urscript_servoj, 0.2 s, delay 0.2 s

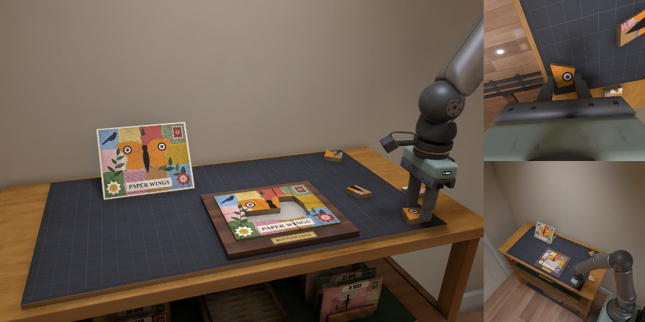R joints 8 14 2 136 -1 30 3, 378 -35 35, 0 0 -100, -13 -99 0, 39. Torso joints 470. Base. Camera 942 545 449, -28 -87 -40, -95 30 1
servoj([0.1408, 0.2391, 0.0391, 2.3786, -0.0183, 0.5243, 0.0479])
rq_move(164)
set_torso([0.470])
set_base([0.000, 0.000, 0.0000])

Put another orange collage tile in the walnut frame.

servoj([0.1464, 0.1936, 0.0392, 2.3488, -0.0134, 0.5993, 0.0382])
rq_move(170)
